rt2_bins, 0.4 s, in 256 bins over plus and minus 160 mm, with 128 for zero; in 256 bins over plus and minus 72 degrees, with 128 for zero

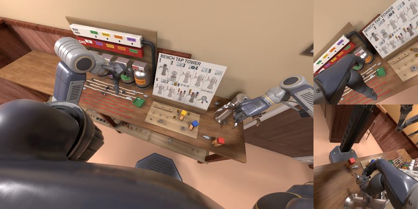R 478 -328 977, 0 -1 -100, -60 80 0, 23, tips 14 26 124, 23 64 125, 6 64 125, -10 43 56, -22 41 51. L 382 295 1131, 0 0 -100, -100 0 0, 96, tips 15 12 123, 21 -106 124, 4 -106 125, -13 -107 122, -28 -104 102. Base. Camera 99 23 1504, 50 18 -85, 33 -94 0

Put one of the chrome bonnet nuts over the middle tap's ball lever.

0 128 128 128 128 128 128 176 127 113 131 129 136 129 128 136 130 128 128 128 128 128 128 128 128 128 128 128 128 0 128 128 128 128 128 128 128 128 128 128 128 128 128 128 128 128 128 128
